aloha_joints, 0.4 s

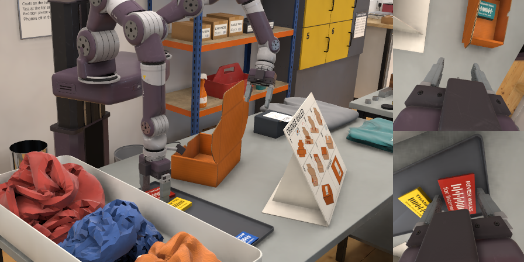R joints 19 22 84 72 1 2 94, 296 -270 16, 0 0 -100, -91 41 0, 84. L joints 23 55 -7 105 39 47 -145, 453 240 189, -1 -50 -86, -100 1 0, 66. Torso joints 814. Base. Camera 929 -1506 731, -35 87 -34, 92 39 3
[0.394, 0.959, -0.118, 1.829, 0.685, 0.823, -2.533, 0.70, 0.334, 0.379, 1.462, 1.259, 0.019, 0.040, 1.644, 0.90, 0.814, 0.000, 0.000, 0.000]

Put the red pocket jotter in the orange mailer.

[0.394, 0.959, -0.118, 1.829, 0.685, 0.823, -2.532, 0.70, 0.334, 0.383, 1.460, 1.259, 0.009, 0.039, 1.654, 0.64, 0.814, 0.000, 0.000, 0.000]
